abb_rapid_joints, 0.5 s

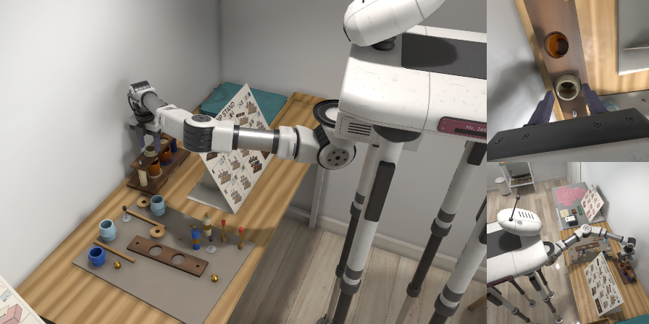R joints -21 96 102 65 79 81 55, 872 -122 148, 0 -1 -100, -99 14 0, 54. Torso joints 685. Base. Camera 217 1004 1126, 20 -74 -64, -96 -28 1
MoveAbsJ [-21.2,96.3,102.2,65.5,78.7,81.3,55.2], vmax, fine, tool0;
g_MoveTo 54.0;
Set_torso [684.5];
Set_base [0.0,0.0,0.0];

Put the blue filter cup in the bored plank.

MoveAbsJ [-32.4,98.7,100.7,70.0,77.7,82.7,62.4], vmax, fine, tool0;
